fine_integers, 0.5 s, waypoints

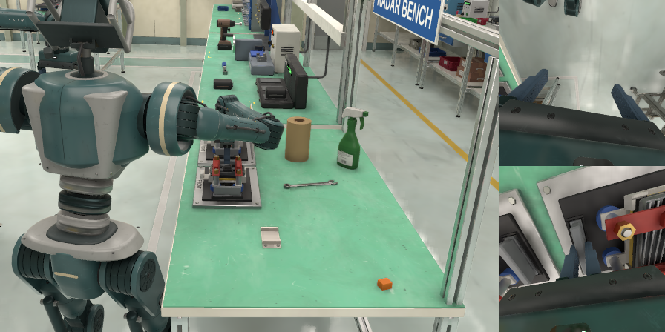R 534 -221 898, 0 0 -100, -97 -26 0, 12. L 328 256 1163, 0 0 -100, 0 100 0, 110. Base. Camera -1142 -662 1619, 90 19 -39, 22 -97 3
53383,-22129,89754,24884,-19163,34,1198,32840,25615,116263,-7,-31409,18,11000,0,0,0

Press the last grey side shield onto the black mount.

53383,-22131,89755,24870,-19146,35,2598,32807,25630,116235,-7,-31413,21,11000,11,8,2
